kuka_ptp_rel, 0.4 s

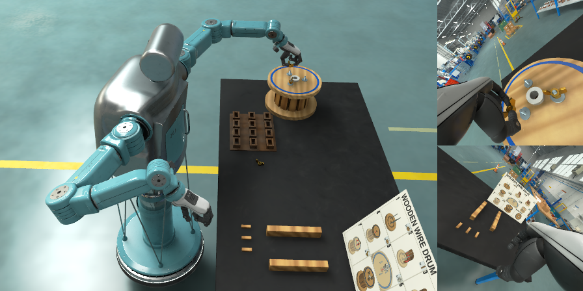R joints 105 104 -75 132 -94 75 -150, 364 -416 1105, 0 1 -100, 100 -1 0, 26, tips 15 18 124, 15 75 125, 6 43 74. L joints 97 86 -85 79 76 -60 21, 489 629 1039, 0 1 -100, -91 -41 -1, 5, tips 18 -32 107, 18 -60 108, 7 -45 63. Torso joints 309. Base. Camera 616 -1130 2157, -19 70 -69, 96 28 2

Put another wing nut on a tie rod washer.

R: GRIP(25.3)
L: PTP_REL {A1 -1.46, A2 0.04, A3 -0.78, A4 1.66, A5 -1.01, A6 1.76, A7 2.47}
L: GRIP(0.0)
